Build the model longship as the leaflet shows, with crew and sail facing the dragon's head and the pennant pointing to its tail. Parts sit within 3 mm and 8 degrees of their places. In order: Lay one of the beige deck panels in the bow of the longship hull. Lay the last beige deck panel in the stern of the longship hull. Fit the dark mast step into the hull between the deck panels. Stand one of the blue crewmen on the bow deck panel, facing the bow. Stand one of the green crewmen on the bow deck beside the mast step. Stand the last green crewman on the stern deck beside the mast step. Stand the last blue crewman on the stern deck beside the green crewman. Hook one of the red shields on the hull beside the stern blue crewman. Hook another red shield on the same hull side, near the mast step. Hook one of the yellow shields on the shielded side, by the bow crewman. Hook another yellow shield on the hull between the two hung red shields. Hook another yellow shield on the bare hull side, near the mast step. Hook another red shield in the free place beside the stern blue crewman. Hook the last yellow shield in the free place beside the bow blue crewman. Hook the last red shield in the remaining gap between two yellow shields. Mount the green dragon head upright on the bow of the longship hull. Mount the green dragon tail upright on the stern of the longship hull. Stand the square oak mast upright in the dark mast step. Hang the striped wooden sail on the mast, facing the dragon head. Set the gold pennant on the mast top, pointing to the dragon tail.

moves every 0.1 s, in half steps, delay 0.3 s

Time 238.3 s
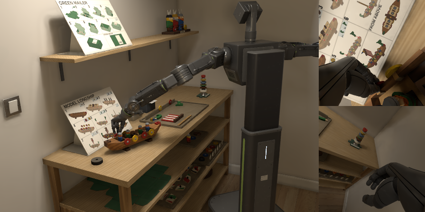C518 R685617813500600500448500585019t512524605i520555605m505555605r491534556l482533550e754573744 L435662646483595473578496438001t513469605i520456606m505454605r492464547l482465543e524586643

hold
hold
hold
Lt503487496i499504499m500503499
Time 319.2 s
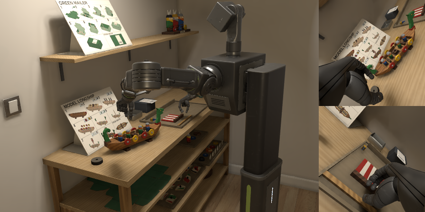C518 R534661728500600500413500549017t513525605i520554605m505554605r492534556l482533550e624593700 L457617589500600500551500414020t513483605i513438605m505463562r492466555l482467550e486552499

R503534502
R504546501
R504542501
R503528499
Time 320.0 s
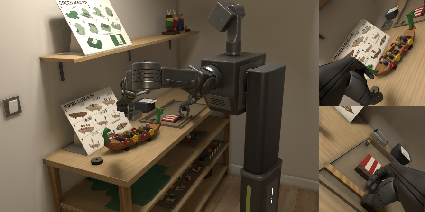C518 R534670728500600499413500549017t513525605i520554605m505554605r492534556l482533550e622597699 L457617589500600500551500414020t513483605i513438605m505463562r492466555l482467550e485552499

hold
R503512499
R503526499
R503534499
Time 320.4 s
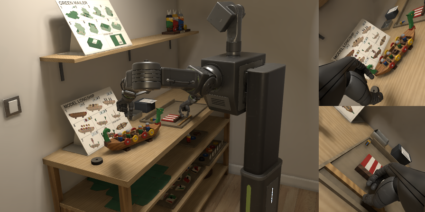C518 R535669729500600500413500548017t513525605i520554605m505554605r492534556l482533550e622597699 L457617589500600500551500414020t513483605i513438605m505463562r492466555l482467550e485552499

R501530498
R501518498
hold
hold
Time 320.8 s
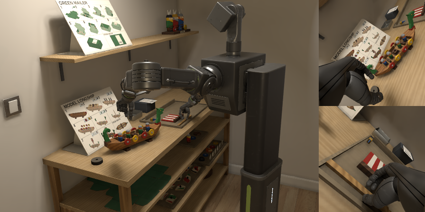C518 R535674729500600500413500548017t513525605i520554605m505554605r492534556l482533550e621599698 L457617589500600500551500414020t513483605i513438605m505463562r492466555l482467550e485552499

hold
Rt500506500i500496500m500495500
hold
Rt500506500i500495500m500495500
Rt500501500i500495500m500500499
Rt500506498i499498499m500498499l501500499
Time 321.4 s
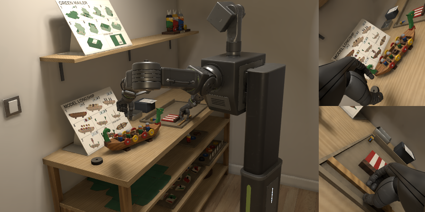C518 R535675729500600500413500548011t513528605i520552605m505552605r492534556l482533550e620599698 L457617589500600500551500414020t513483605i513438605m505463562r492466555l482467550e485552499

Rt500510496i499497498m500496498r500500498l501500498
R501492498
R501476498t501509497i499496499m500495498r500500497l500500498
R496450499l500500498
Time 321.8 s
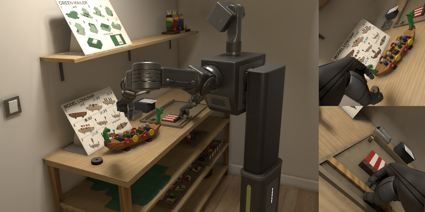C518 R535675729500600500413500548009t513529605i520550606m505551605r492534556l482533550e620599698 L457617589500600500551500414020t513483605i513438605m505463562r492466555l482467550e485552499

R487424501503500499500t501508498r500500498
R466402504507496497500r500500498l501500498
R440386503511492495500e464460517
R415382498514486493500r500500498l500500498e434460518
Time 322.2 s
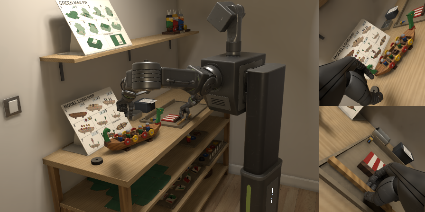C518 R534670729500600500413500549008t513530604i520551605m506551605r492534552l482533547e622597699 L457617589500600500551500414020t513483605i513438605m505463562r492466555l482467550e485552499

R395386492518482491500e411464514
R382394485525478488500e393466508
R374402480529476489500e382464500
R369408469534472489500r500501499l500501499
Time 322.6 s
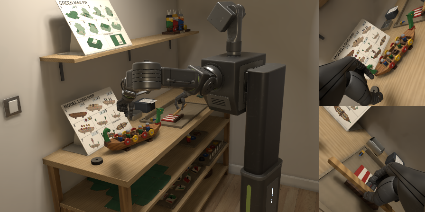C518 R523652729503600507410499544008t513530605i520551605m506550605r492533550l482533545e613590702 L457617589500600500551500414020t513483605i513438605m505463562r492466555l482467550e485552499

R367416461538468490500
R367422451543466490500
R368430442547464491500
R370436431552460494500m499496499r500501499l500501500
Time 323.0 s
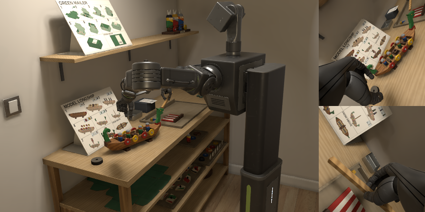C518 R501635726508597525404500529008t513530605i520551605m506550605r492534549l482534544e592584701 L457617589500600500551500414020t513483605i513438605m505463562r492466555l482467550e486552499

R376444419555456497500e398474448
R384452404559454502500e411476447
R393460391562452505500
R407470377564448512500
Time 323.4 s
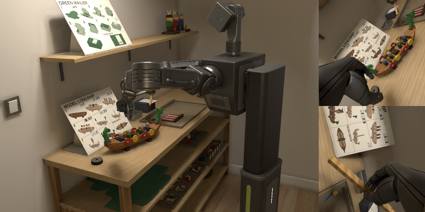C518 R477623717504585552400500507008t513530605i520551605m505550605r492535548l482534544e572579693 L457617589500600500551500414020t513483605i513438605m505463562r492466555l482467550e486551499

R426482363565446515500
R449496354563446521500
R471510347561448524500
R493526346556450528500e487550477
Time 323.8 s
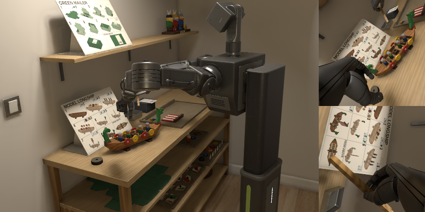C518 R458615699482560578402500478008t513530605i519551605m505550606r492535548l482535544e560578685 L457617589500600500551500414020t513483605i513438605m505463562r492466555l482467550e486552499

R512544346550454529500e492560476
R528558362541460528500e498564477
R539570382532468524500
R539574410522476517500
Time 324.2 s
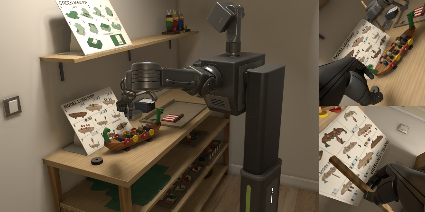C518 R451616673451525584414500449008t513530605i519551605m505550606r492535548l482535544e557586681 L457617589500600500551500414020t513483605i513438605m505463562r492466555l482467550e486552499

R536576440514484512500
R526570465
R516560484
R507540493
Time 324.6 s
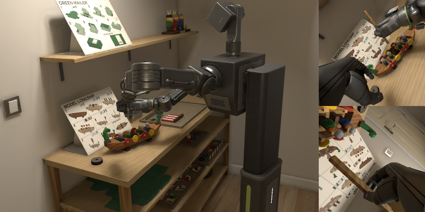C518 R456628653434503575425501434008t513530605i519551605m505550606r492535548l482535544e558598677 L457617589500600500551500414020t513483605i513438605m505463562r492466555l482467550e485552499

hold
R504506501
hold
Rt499508497
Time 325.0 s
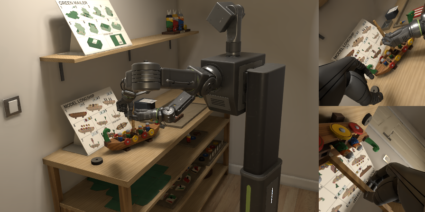C518 R458637649433500574426500433008t513530605i519551605m505550606r492535548l482535544e559603674 L457617589500600500551500414020t513483605i513438605m505463562r492466555l482467550e485552499

hold
hold
hold
R503496502
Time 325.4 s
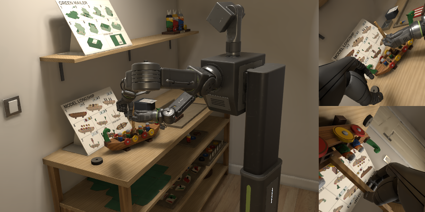C518 R459638649433500574426501433008t513530605i519551605m505550606r492535548l482535544e559604674 L457617589500600500551500414020t513483605i513438605m505463562r492466555l482467550e485552499

hold
hold
R503498499
hold
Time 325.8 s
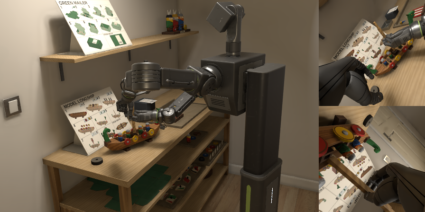C518 R459638650433500574426501433008t512530604i519551605m505550606r492535548l482535544e559603674 L457617589500600500551500414020t513483605i513438605m505463562r492466555l482467550e485552499

hold
R506502499502492504500e501494503
R507506500504484505500
R507506500
R504506501t501508498m500495498
R503504499
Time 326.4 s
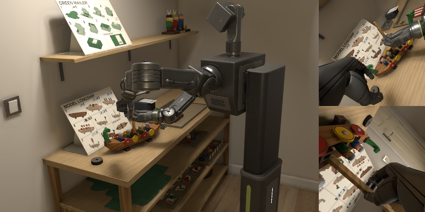C518 R459638649430498571429500430008t512530604i519551605m505550606r492535548l482535544e560603675 L457617589500600500551500414020t513483605i513438605m505463562r492466555l482467550e485552499

R503506499
R503506499
R503506499
hold
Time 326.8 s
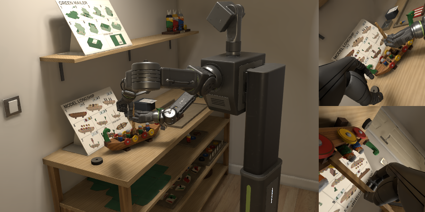C518 R459639650428497569431500428008t513530605i519550605m505550606r492535548l482535544e560603675 L457617589500600500551500414020t513483605i513438605m505463562r492466555l482467550e485552499

R503504499
hold
hold
Rt504509498
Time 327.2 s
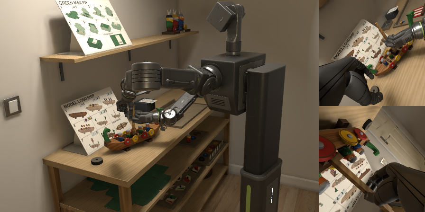C518 R459640649428497569431500428008t511529605i519550605m505550606r492535548l482535544e560604675 L457617589500600500551500414020t513483605i513438605m505463562r492466555l482467550e485552499

hold
R503502499501500498500
R501504498502502497500
hold
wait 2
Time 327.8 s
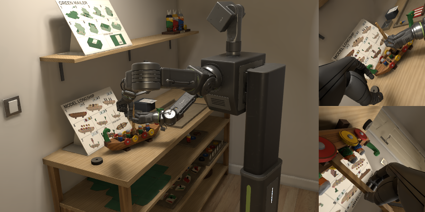C518 R459640649428498569431501428008t511529605i519550605m505550606r492535548l482535544e560604675 L457617589500600500551500414020t513483605i513438605m505463562r492466555l482467550e485552499

hold
R504496501
R504490501
R502486501
R502482501
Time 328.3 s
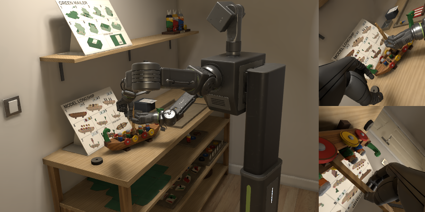C518 R459641649428498570430502428008t511529605i519550605m505550605r492535548l482535544e560604674 L457617589500600500551500414020t513483605i513438605m505463562r492466555l482467550e485552499

hold
hold
hold
R503498499
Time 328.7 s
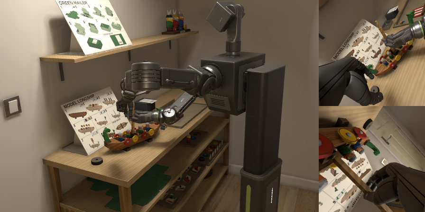C518 R459638649428498570430502428008t513529605i519551606m505550605r492535548l482535544e560602675 L457617589500600500551500414020t513483605i513438605m505463562r492466555l482467550e485552499

hold
R503498499501502498500
R503500499506504494500
R504500501510506490500
R504500501510506490500
hold
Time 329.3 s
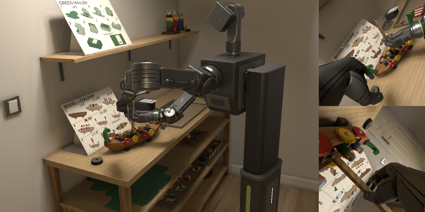C518 R459638649429498570430503429008t513529605i519551606m505550605r492535548l482535544e560602675 L457617589500600500551500414020t513483605i513438605m505463562r492466555l482467550e485552499

R503498499
hold
hold
R503502499
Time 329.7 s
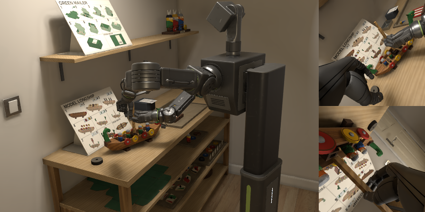C518 R459639649431498572428510431008t513529605i519551606m505550605r492535548l482535544e559601675 L457617589500600500551500414020t513483605i513438605m505463562r492466555l482467550e485552499

R503504499500498500500
R503506499
hold
R503504499
R503504499
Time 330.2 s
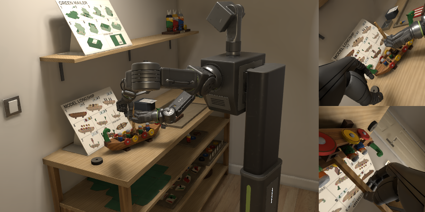C518 R459639649430498572429510431008t513529605i519551606m505550605r492535548l482535544e559602675 L457617589500600500551500414020t513483605i513438605m505463562r492466555l482467550e485552499

R503506499
R503506502
hold
R504502501
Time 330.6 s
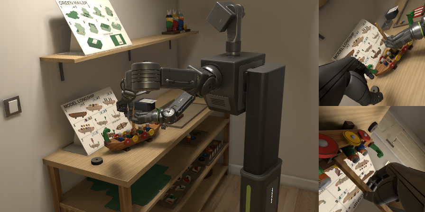C518 R459640649430498572429510431008t513529605i519551606m505550605r492535548l482535544e559602674 L457617589500600500551500414020t513483605i513438605m505463562r492466555l482467550e485552499

hold
hold
hold
R503508499
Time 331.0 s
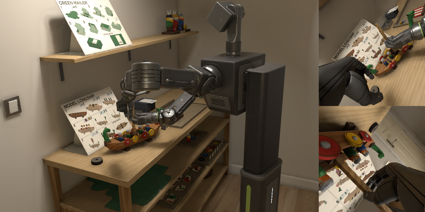C518 R459641649430498572429510431008t513529605i519551606m505550605r492535548l482535544e559603674 L457617589500600500551500414020t513483605i513438605m505463562r492466555l482467550e485552499

R503516499
R503524499e496510488
R503524499e496510488
R503518499e495508489
R503514499
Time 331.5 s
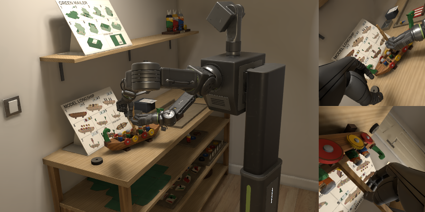C518 R459644649430499572429510431008t513529605i519551606m505550605r492535548l482535544e559604673 L457617589500600500551500414020t513483605i513438605m505463562r492466555l482467550e485552499

hold
hold
hold
hold
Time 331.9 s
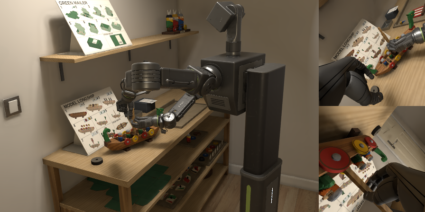C518 R459647649430498572429510431008t513529605i519551606m505550605r492535548l482535544e559605672 L457617589500600500551500414020t513483605i513438605m505463562r492466555l482467550e485552499

Lt500503501i500496501m500500504
Lt500511501i502487501m499496519
Lt500520500i504479500m498477536
Lt500522498i505480498m499456536
Lt500516498i505486498m500454522
Lm502471505
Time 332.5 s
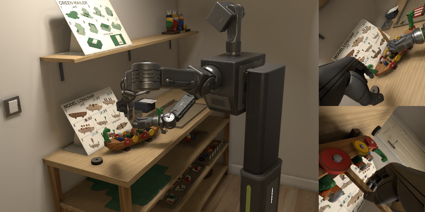C518 R459647649430498572429510431008t513529605i519551606m505550605r492535548l482535544e559605672 L457617589500600500551500414032t513490606i514429607m505462576r492466555l482467550e485552499

Lt500503499m502486500
hold
Lm500497500
hold
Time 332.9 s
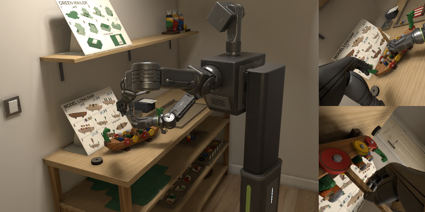C518 R459647649430498572429510431008t513529605i519551606m505550605r492535548l482535544e559605672 L457617589500600500551500414081t513510604i519411604m505414605r492466555l482467550e485552499

hold
hold
hold
hold
hold
hold
hold
hold
Rt501508498m500497499
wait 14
Ri500496499 Lt500497501i501503501m500501500
Rt500504499i500498499m500499499 Lt500489501i501510501m500507500
Rt500499500i499500500m500501500 Lt500484501i500515501m500512500
Rt500499500i500501500 Lt500487500i500512500m500512500
Rt500498500i500502500m500502500 Lt500489500i500511500m500512500
